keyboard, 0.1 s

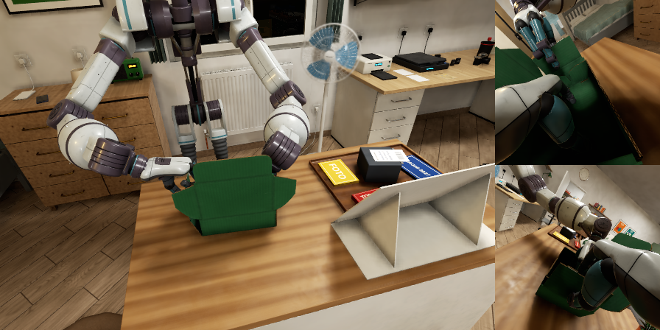R -185 528 623, 36 93 4, 92 -36 11, 32, tips 21 21 153, 22 93 154, 9 55 92. L -51 618 629, -1 100 4, 97 0 22, 61, tips 21 -2 153, 21 -113 154, 9 -54 91. Base. Camera 640, -3 57 82, 100 5 0

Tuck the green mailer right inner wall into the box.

R> a5 r6 s1 x7 L> x2
